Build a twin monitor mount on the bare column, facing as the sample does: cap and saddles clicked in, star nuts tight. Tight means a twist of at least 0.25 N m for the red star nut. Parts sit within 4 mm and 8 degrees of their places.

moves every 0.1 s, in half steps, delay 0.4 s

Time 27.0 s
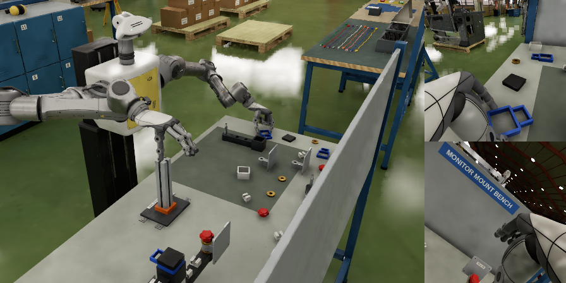C530 R477649496535589472577455455104t509490633i525612635m506613635r489613631e350624515 L568731684511587451403499476029t513483634i516423635m507453572r489456564e492689780

L478440398500530500500t501478496m500499499r500498499
L474444398500532500500t501478496
L471446397498534501500t501478496
L469446396498534501500t501477496
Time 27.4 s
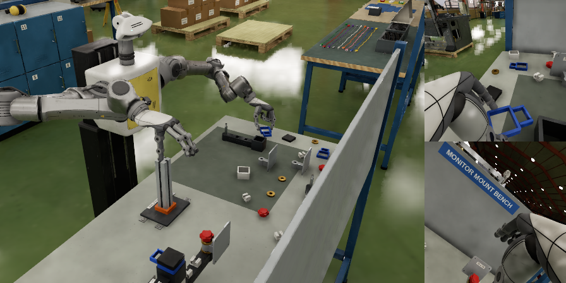C530 R477649496535589472577455455104t509490633i525612635m506613635r489613631e351624515 L565717666503587451400500493029t513483634i516423635m507452568r489455561e507684773

L466448398500534500500t501477496
L464450397500534500500t501478496
L462452399498536500500t501478496
L459452400498536500500t501478496
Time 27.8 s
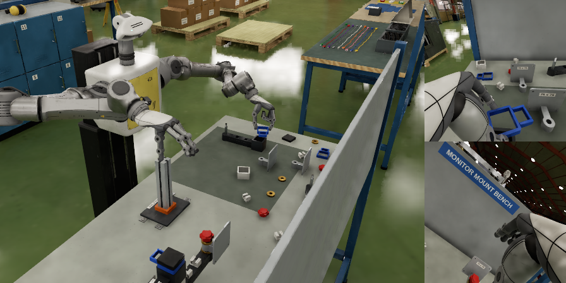C530 R477649496535589472577455455104t509490633i525612635m506613635r489613631e350624515 L559705643491587451401499517029t513483634i516423635m507452568r489453560e522684758

L455452401498536501500t501478496
L453454401498536501500t500478496
L451454402498538500500t500478496
L446456405500538500500t500478496e533474403
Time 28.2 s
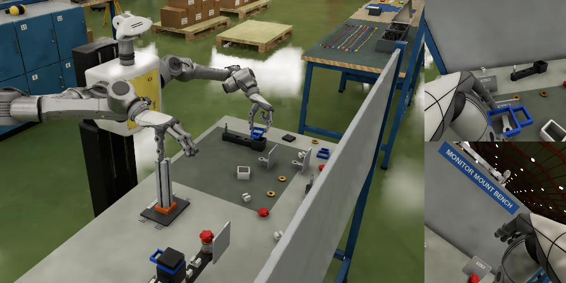C530 R477650496535589472578455455104t509490633i525612635m506613635r489613631e350624515 L552696624480587455408500539029t513483634i516423635m507452568r489453560e532683744

L446458407500538502500t500478496
L443458409498538501500t500478496
L439460410498538500500t500478496
L436460413498540500500t500478496
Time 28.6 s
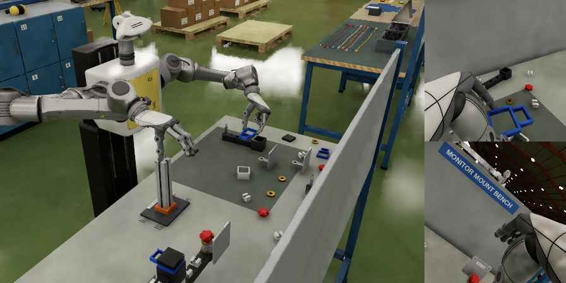C530 R477649495535589472577455455104t509490633i525612635m506613635r489613631e350624515 L540686600467587464425499566029t513483634i516423635m507452568r489453560e543678717

L434462415498540501500t500478496
L429464416498540501500t500478496
L426466419498540501500t500478496
L423468423498540501500t500478496
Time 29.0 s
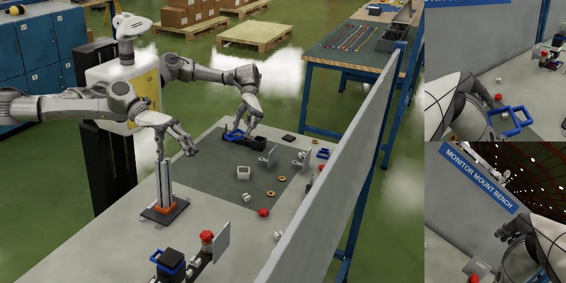C530 R477650495535589472577455455104t509490633i525612635m506613635r489613631e350624515 L526677580458587476447499585029t513483634i516423635m507452568r489453560e547672694

L421470424498540500500t500478496
L416472427498540500500t500478496
L413476433498540501500t500478496
L408480436498540501500t500478496
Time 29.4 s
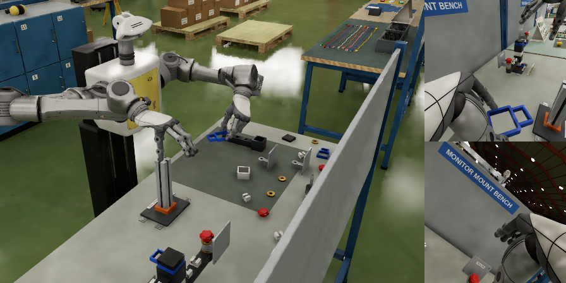C530 R477650495535589472577455455104t509490633i525612635m506613635r489613631e350624515 L512671564452587488472498596029t513483634i516423635m507452568r489453560e546667677

L405486441498540500500t500478496
L402494446498540500500t499478496
L402504453500540500500t499478496
L410522463500536500500t499478496
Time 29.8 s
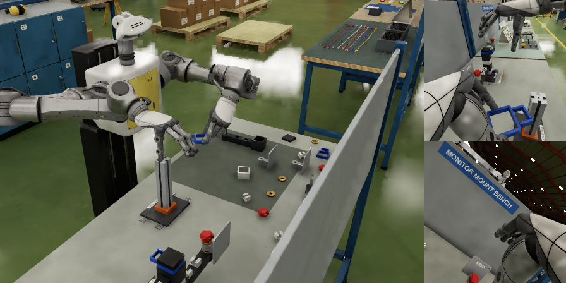C530 R477650495535589472577455455104t509490633i525612635m506613635r489613631e350624515 L491665547451587505507498600029t513483634i516423635m507452568r489453560e535659649

L422538474498528501500t499478496
L450546486498518501500t499478496
L474544496498508500500t499478496
L491528502500502500500t499478496
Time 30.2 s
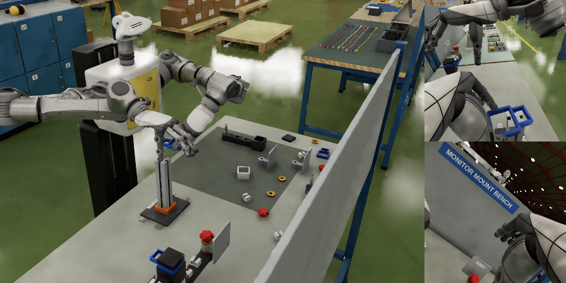C530 R477650495535589472577455455104t509490633i525612635m506613635r489613631e350624515 L473666537454587519534498594030t513483634i516423635m507452568r489453560e525656633

L497508503500500500500t499478496
Lt499478496
L499498504t499478496
Lt499478496
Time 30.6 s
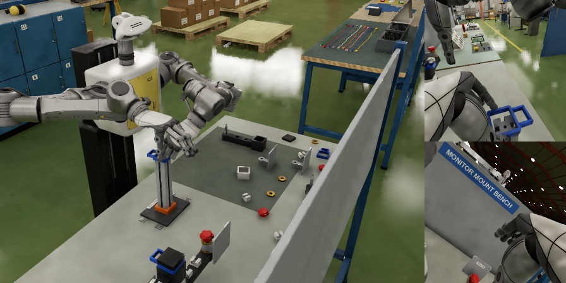C530 R477650495535589472578455455104t509490633i525612635m506613635r489613631e350624515 L463676534456587524545498589030t513483634i516423635m507452568r489453560e516661625

L501500506500504502500t499478496
L500500508501506502500t499478496
L499500506t499478496
L497498503500502500500t499478496
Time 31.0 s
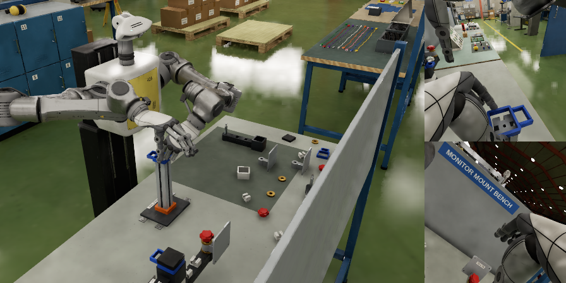C530 R477650495536589472577455455104t509490633i525612635m506613635r489613631e350624515 L463676534456587523545499589030t513483634i516423635m507452568r489453560e516662625

Lt499478496
Lt498478496
Lt498478496
L499498504t498478496
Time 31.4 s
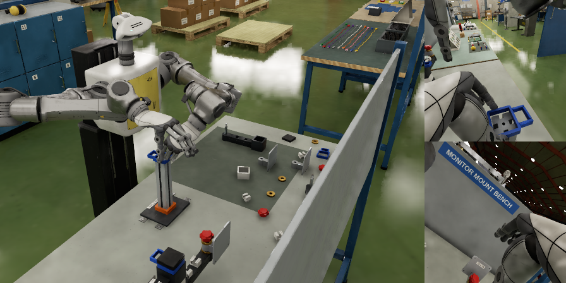C530 R477650495536589472577455455104t509490633i525612635m506613635r489613631e350624515 L463677535456586525548498588030t513483634i516423635m507452568r489453560e516662625

Lt498478496
L499498506t498478496
Lt498478496
Lt498478496
Lt498478496
Lt498478496
Lt498478496
L500498502t498478496
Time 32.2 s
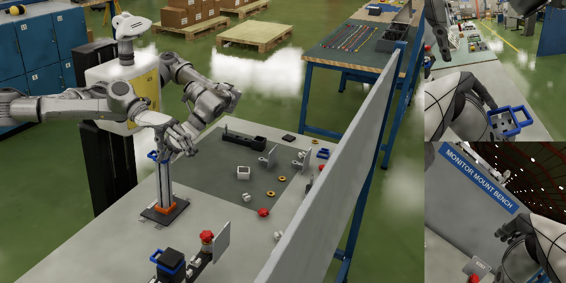C530 R477650495536589472577455455104t509490633i525612635m506613635r489613631e350624515 L463677535456586525548498588030t513483634i516423635m507452568r489453560e516662625

L500500502t498478496
L500506502t498478496
L499510504t498478496
L499512504t498478496
L499516504t498478496
L500526502t498478496
L500544502t497478496
L500564502t497477496
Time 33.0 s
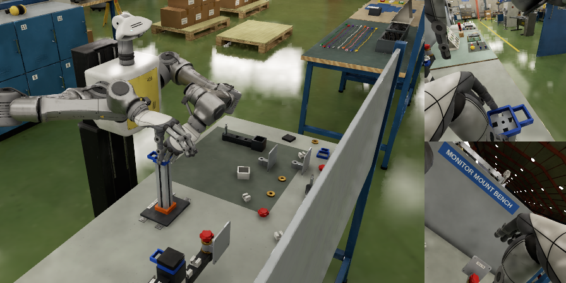C530 R477650495536589472577455455104t509490633i525612635m506613635r489613631e350624515 L463678535456586526548498588030t513483634i516423635m507452568r489453560e516663625

L499576504t498477496e497542505
L499580504t497477496e496542507
L499582504t497477495e492546506
L500580502t497477495e489544504
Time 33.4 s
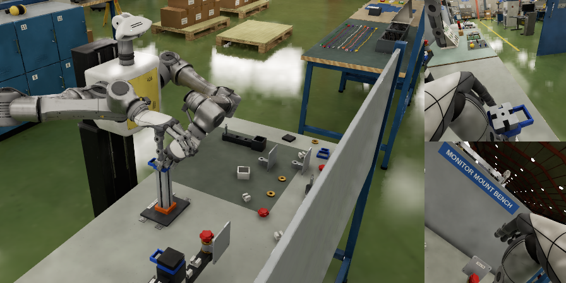C530 R477649495536589472577455455104t509490633i525612635m506613635r489613631e350624515 L463689535456586526548498588030t513483634i516423635m507452568r489453560e516670626

L500580502t497477495
L499580504t497478496
L499570504t497477496
L500552502t497477496
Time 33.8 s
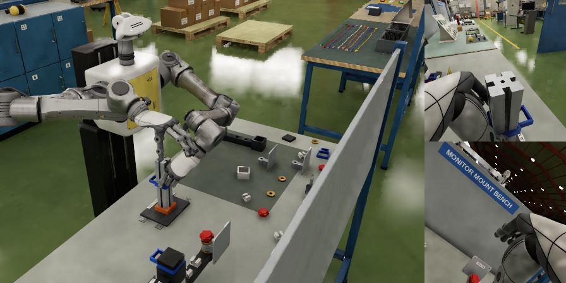C530 R477650495536589472577455455104t509490633i525612635m506613635r489613631e350624515 L463705535456586526548498588030t513483634i516423635m507452568r489453560e515677628

L500534502t497477496
L499520504t497477496
L499508504t497477495
Lt497477495i503521494
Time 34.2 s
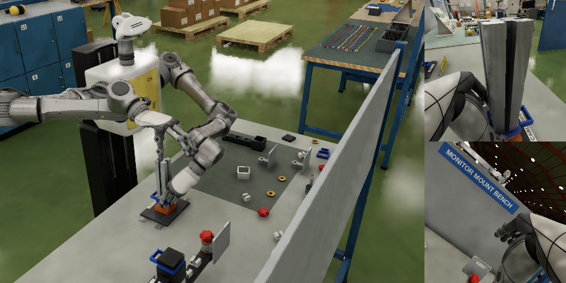C530 R477650495536589472577455455104t509490633i525612635m506613635r489613631e350624515 L463723535456586526548498588030t513483634i516423635m507452568r489453560e512688630

L500500502t497477496
Lt497478496
Lt497478496
Lt498488498i501511498
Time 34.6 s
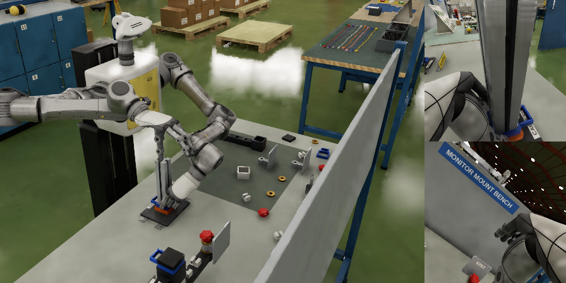C530 R477649495536589472577455455104t509490633i525612635m506613635r489613631e350624515 L463725535456586525548499588029t513483634i516423635m507452568r489453560e512690630

Lt500499500i499500500
Lt500501500i500499500
hold
Li501500500
Lt500501500i500499500
Lt499504500i500495500m500500501
Lt499507500i500488500m500501506r500502505
Lt499504500i499491500r500501505
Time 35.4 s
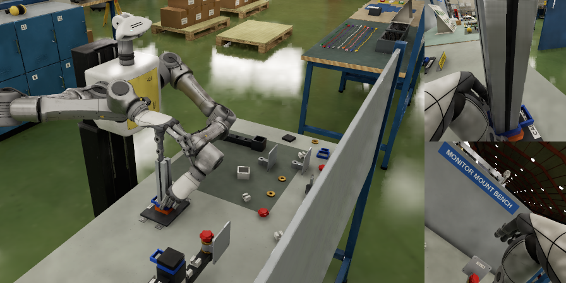C530 R477650495536589472577455455104t509490633i525612635m506613635r489613631e350624515 L463726535456586525548498588033t513485634i517421635m507452568r489453560e512690630

Lt500501500m500500507r500501506
Lt500498500m500500506r500501505
Lt500497500m500500505r500501505
Lm500500503r500502504
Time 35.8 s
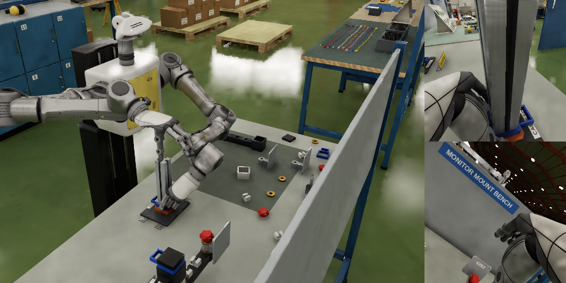C530 R477650495536589472577455455104t509490633i525612635m506613635r489613631e350624515 L463726535456586525548498588039t512489634i517415635m507452570r489454561e512690630

hold
Lm500500501
hold
hold
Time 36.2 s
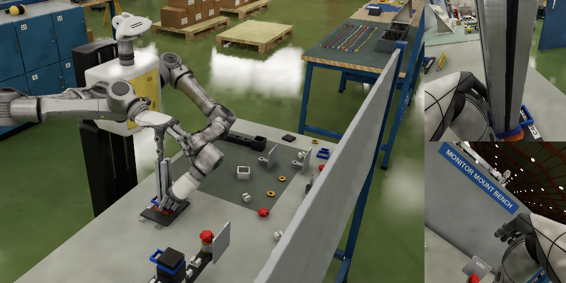C530 R477650495536589472577455455104t509490633i525612635m506613635r489613631e350624515 L463726535456586525548498588041t512489634i516411635m507453578r489456569e512690630

L501472502
L510446500
L544436496500498500500
L579440496500496500500
L597450514500492500500
L602464536500488500500e550480542
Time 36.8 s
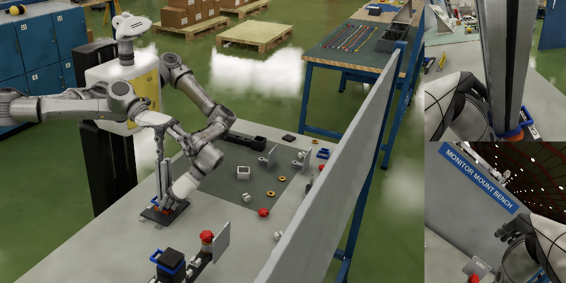C530 R477650495536589472577455455104t509490633i525612635m506613635r489613631e350624515 L463722535456586525548499588040t512488634i516411635m507453580r489457571e513687630

L600476554500486500500e557492563
L598484566500484500500e557502571
L590494572500484500500e551512580
L587500578500484500500e547516583
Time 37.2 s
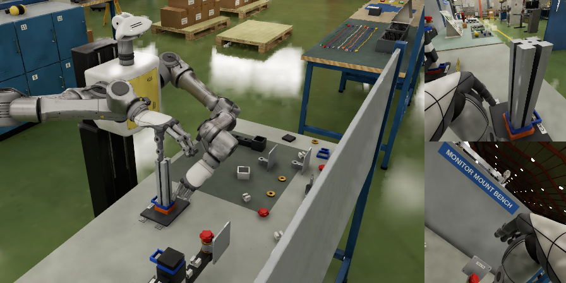C530 R477650495536589473577455455104t509490633i525612635m506613635r489613631e350624515 L481711536455586523544498590040t512488634i516411635m507453580r489457571e521680635

L584504581500484500500e541516588
L581510584500484500500e536516591
L578512588502484500500
L574516589502482500500
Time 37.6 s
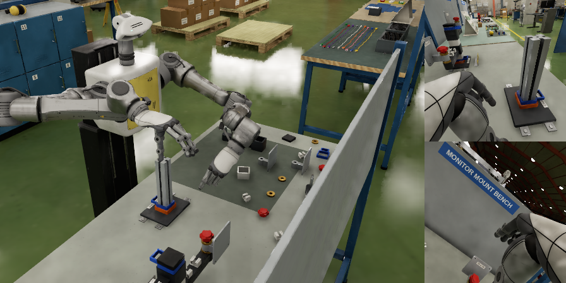C530 R477649496536589472577455455104t509490633i525612635m506613635r489613631e350624515 L499708548453586518534499594040t512488634i516411635m507453580r489457571e531682648

L572520589500482500500
L570524588500484500500
L563528582502486500500
L553530572502488500500
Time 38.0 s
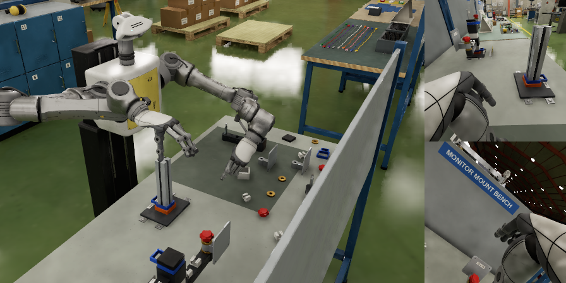C530 R477650495536589472577455455104t509490633i525612635m506613635r489613631e350624515 L520711568451587511519499598040t512488634i516411635m507453580r489457571e540687675

L539532554500490500500
L524530538500494500500
L512518521
hold
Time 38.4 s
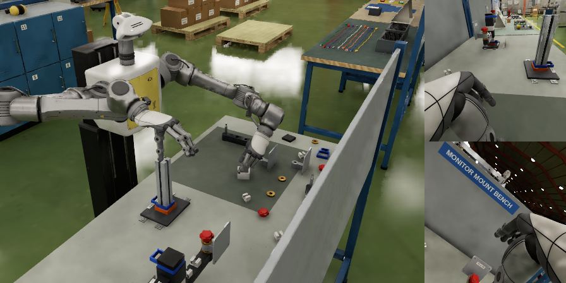C530 R477649496536589472577455455104t509490633i525612635m506613635r489613631e350624516 L533716584450587505508499600040t512488634i516411635m507453580r489457571e542690690

hold
hold
hold
hold
